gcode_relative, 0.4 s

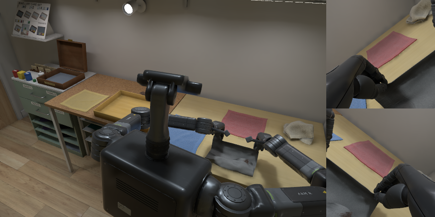R 615 -203 832, 23 18 -96, 92 27 27, 0, tips 15 41 125, 21 51 126, 4 47 126, -13 47 122, -28 49 109. L 598 -22 828, 26 -12 -96, -96 4 -27, 0, tips 15 -43 124, 21 -51 126, 4 -48 126, -12 -47 122, -28 -49 109. Base. Camera -337 -272 1602, 71 46 -54, 54 -84 -1

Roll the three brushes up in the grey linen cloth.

T1 G91 G1 X-14.8 Y-1.9 Z9.3 A0.1 B-1.8 C0.0 S0.3
T2 G91 G1 X-15.2 Y-1.2 Z12.7 A-0.1 B-1.9 C0.0 S0.0
